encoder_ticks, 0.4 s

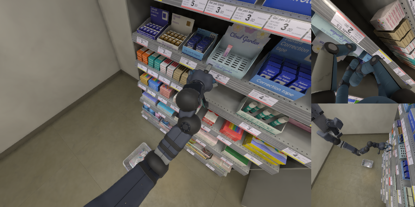R joints -19 43 101 -37 -71 -56, 598 301 1212, 80 48 -36, -49 87 5, 46, tips 0 -31 146, -20 0 94, 0 31 147, -27 0 146. Torso joints 417. Base. Camera 230 62 1572, 23 47 -85, 90 -44 0
1833,2535,3194,1632,1236,1408,46,0,-31,146,-20,0,94,0,31,147,-27,0,146,417,0,0,2048

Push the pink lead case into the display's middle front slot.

1799,2602,3190,1901,1215,1155,46,0,-31,146,-20,0,94,0,31,147,-27,0,147,417,0,0,2048
